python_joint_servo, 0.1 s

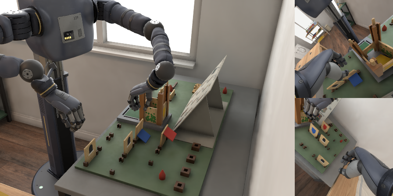R joints 89 80 -99 119 77 -45 13, 481 -300 215, 0 0 -100, 86 50 0, 17, tips 15 31 125, 21 63 125, 4 62 126, -13 63 121, -28 65 109. L joints 81 5 -97 51 119 -99 -122, 512 24 154, -1 0 -100, 98 21 -1, 16, tips 15 -31 124, 21 -63 125, 4 -63 126, -13 -63 122, -27 -64 110. Torso joints 764. Base. Camera 1214 -786 784, -56 68 -48, 76 65 2
right.servo_j([1.549, 1.388, -1.728, 2.074, 1.340, -0.779, 0.233])
right.gripper.move(0.017)
right.move_thumb(0.015, 0.031, 0.125)
right.move_index(0.021, 0.063, 0.125)
right.move_middle(0.004, 0.062, 0.126)
right.move_ring(-0.013, 0.063, 0.121)
right.move_little(-0.028, 0.065, 0.109)
left.servo_j([1.415, 0.095, -1.689, 0.891, 2.085, -1.733, -2.134])
left.gripper.move(0.016)
left.move_thumb(0.015, -0.031, 0.124)
left.move_index(0.021, -0.063, 0.125)
left.move_middle(0.004, -0.063, 0.126)
left.move_ring(-0.013, -0.063, 0.122)
left.move_little(-0.027, -0.064, 0.110)
torso.move(0.764)
base.move(0.000, 0.000, 0.000)

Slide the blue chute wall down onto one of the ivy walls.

right.servo_j([1.550, 1.388, -1.728, 2.076, 1.339, -0.781, 0.237])
right.move_middle(0.004, 0.062, 0.125)
right.move_ring(-0.013, 0.062, 0.121)
left.servo_j([1.371, 0.035, -1.713, 0.778, 2.068, -1.707, -2.194])
left.gripper.move(0.017)
left.move_thumb(0.015, -0.031, 0.125)
left.move_middle(0.004, -0.063, 0.125)
